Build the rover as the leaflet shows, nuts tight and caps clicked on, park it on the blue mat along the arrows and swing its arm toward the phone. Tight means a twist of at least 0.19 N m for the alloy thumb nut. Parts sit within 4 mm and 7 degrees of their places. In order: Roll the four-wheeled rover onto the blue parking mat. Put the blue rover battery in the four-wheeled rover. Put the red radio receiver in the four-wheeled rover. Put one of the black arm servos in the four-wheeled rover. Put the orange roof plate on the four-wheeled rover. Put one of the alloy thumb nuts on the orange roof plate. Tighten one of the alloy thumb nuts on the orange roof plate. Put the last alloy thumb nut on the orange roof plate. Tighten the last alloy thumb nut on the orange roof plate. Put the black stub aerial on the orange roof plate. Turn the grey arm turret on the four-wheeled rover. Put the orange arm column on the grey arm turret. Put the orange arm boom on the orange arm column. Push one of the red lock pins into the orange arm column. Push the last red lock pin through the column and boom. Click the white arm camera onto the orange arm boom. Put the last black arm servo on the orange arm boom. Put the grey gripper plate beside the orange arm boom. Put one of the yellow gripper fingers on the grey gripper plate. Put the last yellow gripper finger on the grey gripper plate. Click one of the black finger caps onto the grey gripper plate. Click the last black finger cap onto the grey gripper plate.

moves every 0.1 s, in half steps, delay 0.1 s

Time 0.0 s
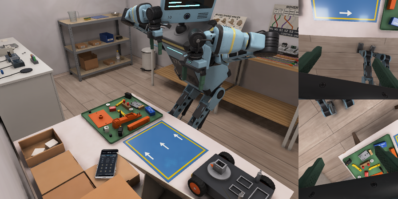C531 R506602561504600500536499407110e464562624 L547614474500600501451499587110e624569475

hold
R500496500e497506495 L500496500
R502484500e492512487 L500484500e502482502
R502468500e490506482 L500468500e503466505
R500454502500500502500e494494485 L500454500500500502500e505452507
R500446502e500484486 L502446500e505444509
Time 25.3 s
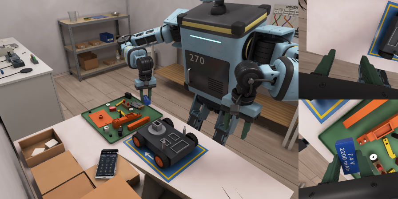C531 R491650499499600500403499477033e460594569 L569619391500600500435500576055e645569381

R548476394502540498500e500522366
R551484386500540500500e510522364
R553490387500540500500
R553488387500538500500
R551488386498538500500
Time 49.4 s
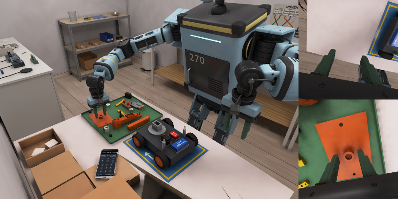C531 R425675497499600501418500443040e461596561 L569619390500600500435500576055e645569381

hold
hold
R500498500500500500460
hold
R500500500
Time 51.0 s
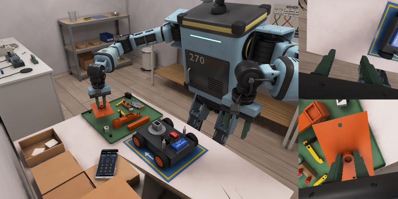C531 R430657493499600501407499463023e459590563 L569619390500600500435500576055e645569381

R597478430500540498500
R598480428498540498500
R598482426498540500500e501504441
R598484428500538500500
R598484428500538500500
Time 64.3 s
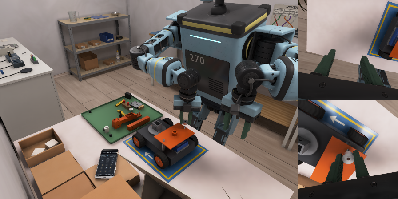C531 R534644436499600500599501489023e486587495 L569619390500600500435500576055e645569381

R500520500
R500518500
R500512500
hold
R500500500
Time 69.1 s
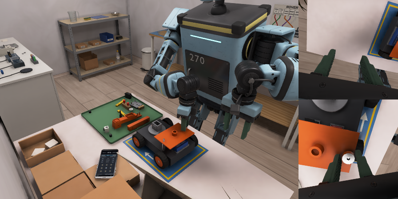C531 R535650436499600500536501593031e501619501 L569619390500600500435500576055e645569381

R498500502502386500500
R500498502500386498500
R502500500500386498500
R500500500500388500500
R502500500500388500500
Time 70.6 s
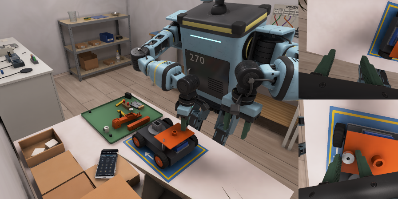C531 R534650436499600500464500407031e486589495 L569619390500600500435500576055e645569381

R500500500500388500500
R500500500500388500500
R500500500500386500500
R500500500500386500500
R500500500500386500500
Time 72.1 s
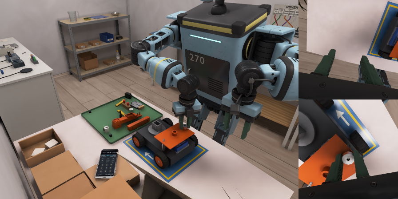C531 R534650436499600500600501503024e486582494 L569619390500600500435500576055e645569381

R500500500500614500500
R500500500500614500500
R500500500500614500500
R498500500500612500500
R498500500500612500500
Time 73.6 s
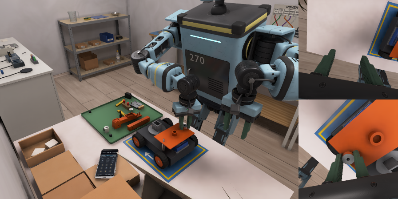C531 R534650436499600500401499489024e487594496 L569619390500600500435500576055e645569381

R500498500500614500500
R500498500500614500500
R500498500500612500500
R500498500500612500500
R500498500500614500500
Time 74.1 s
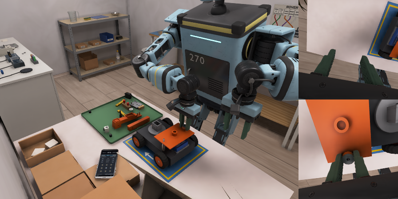C531 R534651436499600500441500581023e489600498 L569619390500600500435500576055e645569381

R500498500500614500500e515532506
R500498500500614500500
R500498500500606500500
R500498500500566500500
R500498500500524498500
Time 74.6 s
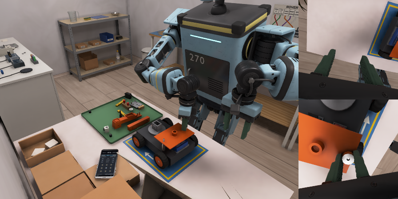C531 R534651436499600500540500592023e493608499 L569619390500600500435500576055e645569381

hold
R500498500500500500500
R500498500500500500510
R500498500500500500508
hold
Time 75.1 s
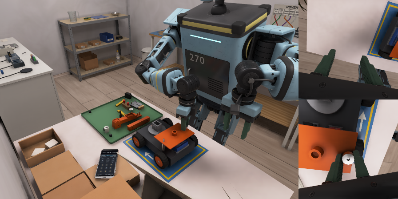C531 R534651436500600500550500587023e493609499 L569619390500600500435500576055e645569381

R500500500
R500500500500492500500
R500500500500452500500
R500500500500410500500
R500500500500392500500
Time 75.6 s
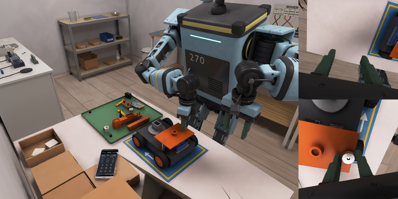C531 R534650436500600500536500593031e492607499 L569619390500600500435500576055e645569381

R500500500500388500500
R500500500500386500500
R500500500500386500500
R500500500500386500500
R500500500500388500500
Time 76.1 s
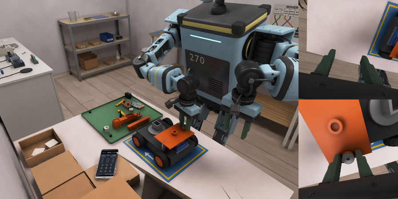C531 R534650436499600500438499579031e489600498 L569619390500600500435500576055e645569381

R500498500498388500500
R500498500500386498500
R500500500500386498500
R500500500500388500500
R500500500500386500500
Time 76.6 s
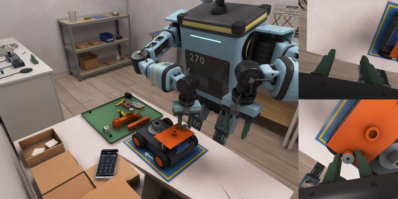C531 R534650436500600500403500475031e487592496 L569619390500600500435500576055e645569381

R500500500498386500500
R500500500498388500500
R500500500500388500500
R500500500500386500500
R500500500500386500500
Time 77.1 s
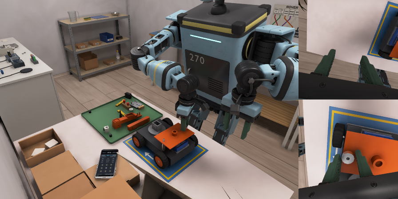C531 R534650436499600500464500407031e486588495 L569619390500600500435500576055e645569381

R500498500500388500500
R502500500500388500500
R500500500500386500500
R500500500500386500500
R500500500500386500500
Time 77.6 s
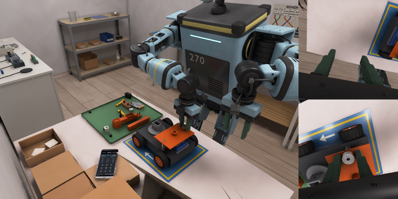C531 R534650436499600500564500423031e486584495 L569619390500600500435500576055e645569381

R500500500500386500500
R500500500500388500500
R500500500500396500469
R500500500500434500500
R500500500500476500500
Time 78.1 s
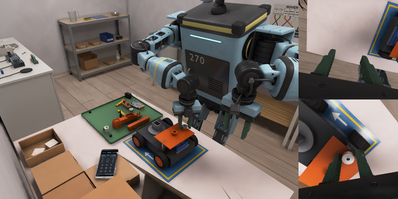C531 R534650436500600500598500522025e486581494 L569619390500600500435500576055e645569381

R500500500500496500500
R500500500500508500500
R500500500500548500500
R500500500500590500500
R500500500500608500500
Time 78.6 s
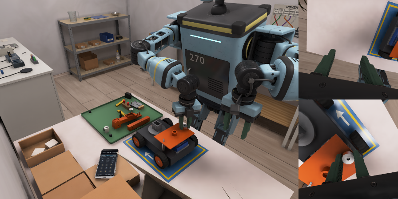C531 R534650436500600500600500503024e486582494 L569619390500600500435500576055e645569381

R500500500500612500500
R500500500502614500500
R500498500502614500500e499518504
R500498500500614500500
R500498500500614500500
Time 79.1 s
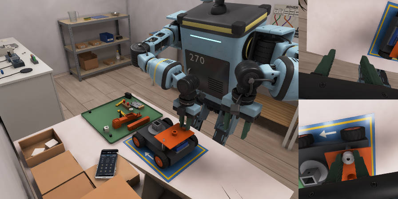C531 R534650436500600500552500415024e486586495 L569619390500600500435500576055e645569381

R500498500500612500500
R500498500500612500500
R500498500500614500500
R500498500500614500500
R500498500500614500500
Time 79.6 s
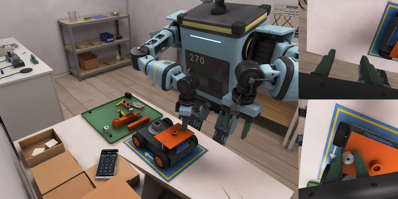C531 R534650436499600500451499413024e486590496 L569619390500600500435500576055e645569381

R500498500500614500500
R500498500500612500500
R500498500500612500500
R500498500500614498500
R500498500500614498500
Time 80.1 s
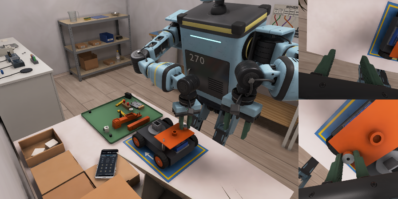C531 R534651436499600500401499489024e487593496 L569619390500600500435500576055e645569381

R500498500500614500500
R500498500500614500500e509528505
R500498500500612500500
R500498500500612500500
R500498500500614498500
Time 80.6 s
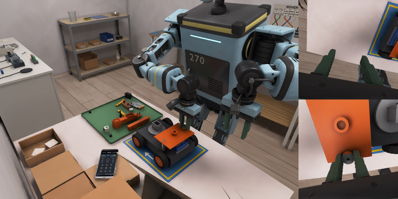C531 R534651436499600500441500581024e489600498 L569619390500600500435500576055e645569381

R500498500500614498500
R500496500500614500500
R500496500502606500500
R500496500500566500500
R500496500500524500500
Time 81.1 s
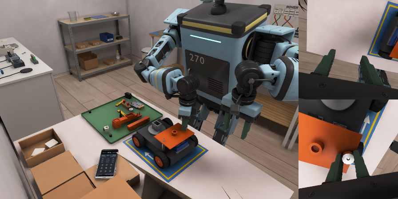C531 R534651436499600500546500589024e492608499 L569619390500600500435500576055e645569381

hold
hold
R500496500500500500510
R500496500500500500508
R500498500
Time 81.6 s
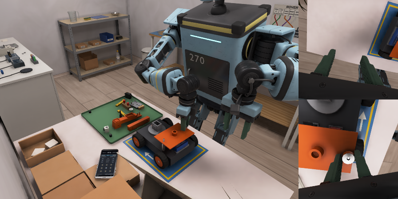C531 R534650436499600500550501587032e492608499 L569619390500600500435500576055e645569381

hold
R500502500500474500500
R500500500500428500500
R498500500500396500500
R500500502500386500500
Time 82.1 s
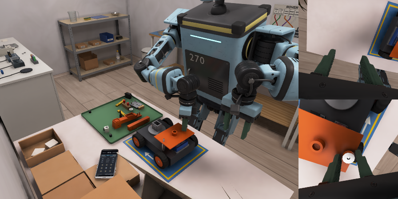C531 R534650436499600500517500599032e491606499 L569619390500600500435500576055e645569381

R500500502500386500500
R500500500500386500500
R500500500500386500500
R500500500500384500500
R500500500500384500500
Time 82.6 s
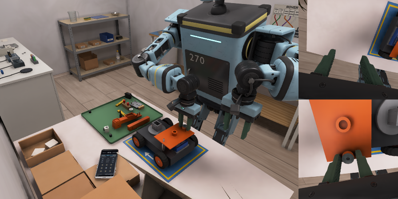C531 R534650436499600500422499563032e488598497 L569619390500600500435500576055e645569381

R500500500500386500500
R502500500500386498500
R500498500500384498500
R500500500498384500500
R500500500498386500500
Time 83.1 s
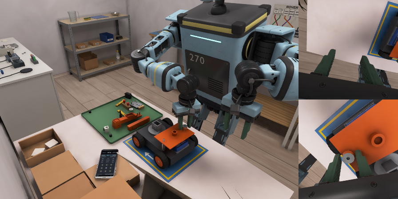C531 R534650436499600500413499451032e486591496 L569619390500600500435500576055e645569381

R500500500500386500500
R500498498500386500500
R500500500500386500500
R500500500500386500500
R500500500500384500500
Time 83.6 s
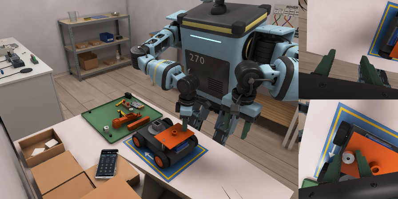C531 R534650436499600500489500401032e486587495 L569619390500600500435500576055e645569381

R500500500500384500500
R500500500500386500500
R500500500500386500500
R500500500500410500469
R500498500500456500500
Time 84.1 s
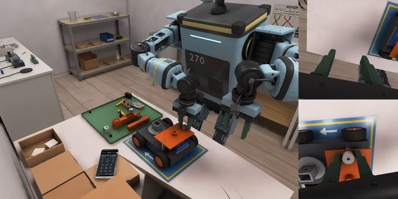C531 R534650436499600500581501442032e486583494 L569619390500600500435500576055e645569381

hold
hold
R500500500500526500500
R500500500500570500500
R500500500500600500500
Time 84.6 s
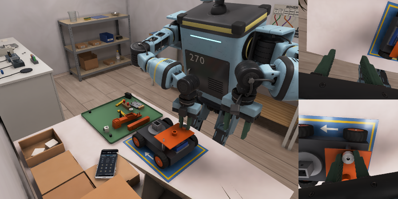C531 R534650436499600500573500432024e486584494 L569619390500600500435500576055e645569381

R500500500500608500500
R500500500500610500500
R500500500500612500500e501520504
R500500500500612500500
R500500500500610498500
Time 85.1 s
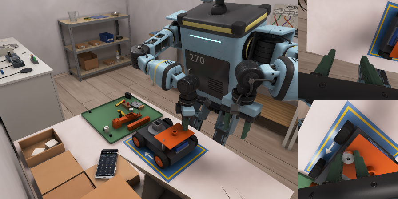C531 R534650436499600500479500402024e486588495 L569619390500600500435500576055e645569381

R500500500500610498500
R500500500500612500500
R500500500502612500500
R500500500502610500500
R500500500500610500500
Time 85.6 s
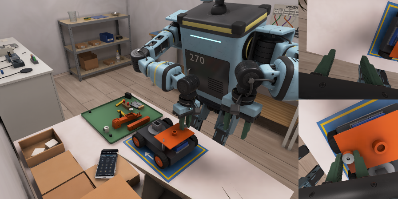C531 R534650436499600500409499458024e487591496 L569619390500600500435500576055e645569381

R500500500500612500500
R500500500500612500500
R500500500500610500500
R500500500500586500500
R500500500500544500500
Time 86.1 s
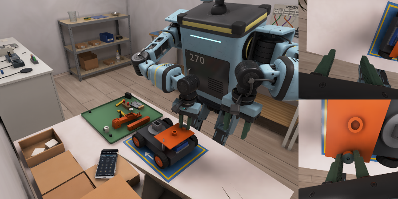C531 R534651436499600500416499554024e488596497 L569619390500600500435500576055e645569381

hold
hold
R500500500500502500510
hold
hold
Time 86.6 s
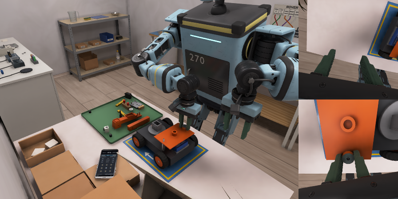C531 R534651436499600500422499563032e488597497 L569619390500600500435500576055e645569381

hold
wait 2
R498480502
R495462507500498500500
R480466523500488500500
R463484543500480500507
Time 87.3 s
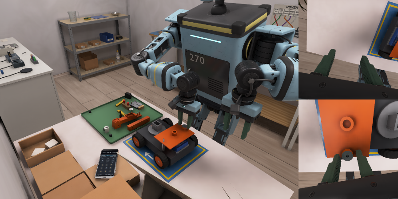C531 R534646436499600500422500563034e487595497 L569619390500600500435500576055e645569381

R442500566500468500500
R427512584500460500500
R419518597500454500500
R418520601500452500500
R419520599502452500500
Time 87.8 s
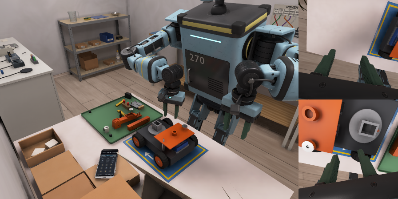C531 R518647455499600499407500536041e471594516 L569619390500600500435500576055e645569381

R417520599502454500500
R416520601502452500500
R416520601500452500500
R417518599500452500500
R417518599502452500500
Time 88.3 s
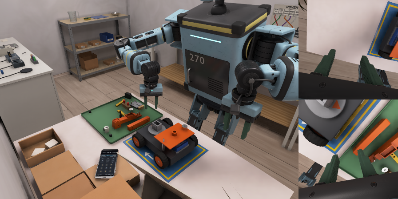C531 R492652485499600499401499487041e459590557 L569619390500600500435500576055e645569381

R417520599502452500500
R419520597500452500500
R426522590500456500500
R436526575500460500500
R458534548500468500500
